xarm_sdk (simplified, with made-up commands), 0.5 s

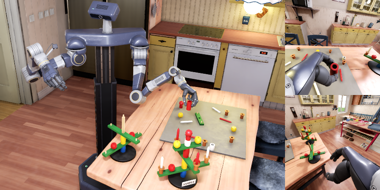R 460 -302 363, 0 58 -82, 100 0 0, 46, tips 15 16 125, 23 77 126, 6 78 126, -10 40 66, -21 39 59. L 489 429 186, 62 -29 -73, -44 -90 -2, 23, tips 16 -28 124, 23 -66 125, 6 -67 125, -10 -43 56, -22 -42 51. Base. Camera 1934 -281 1063, -85 24 -46, 25 97 4
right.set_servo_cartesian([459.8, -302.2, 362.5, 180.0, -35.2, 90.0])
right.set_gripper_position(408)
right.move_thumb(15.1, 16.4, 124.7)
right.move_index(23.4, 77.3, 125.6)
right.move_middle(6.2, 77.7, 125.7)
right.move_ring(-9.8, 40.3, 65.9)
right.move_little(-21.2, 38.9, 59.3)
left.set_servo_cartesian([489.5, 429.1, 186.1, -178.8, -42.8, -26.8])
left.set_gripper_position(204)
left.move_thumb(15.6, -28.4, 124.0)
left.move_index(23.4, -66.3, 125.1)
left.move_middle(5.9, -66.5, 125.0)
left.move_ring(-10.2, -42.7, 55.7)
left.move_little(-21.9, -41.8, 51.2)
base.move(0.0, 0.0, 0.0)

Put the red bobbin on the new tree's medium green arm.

right.set_servo_cartesian([459.9, -302.4, 362.5, 180.0, -35.2, 90.0])
right.set_gripper_position(409)
right.move_thumb(15.2, 16.2, 124.7)
right.move_middle(6.2, 77.3, 125.7)
right.move_ring(-9.9, 40.8, 65.4)
right.move_little(-21.0, 39.6, 58.5)
left.set_servo_cartesian([533.0, 330.3, 215.3, -179.2, -42.8, -48.5])
left.set_gripper_position(71)
left.move_thumb(16.6, -40.3, 121.0)
left.move_index(22.5, -60.2, 124.1)
left.move_middle(6.0, -59.5, 123.0)
left.move_ring(-10.6, -42.3, 55.8)
left.move_little(-21.3, -40.9, 51.9)
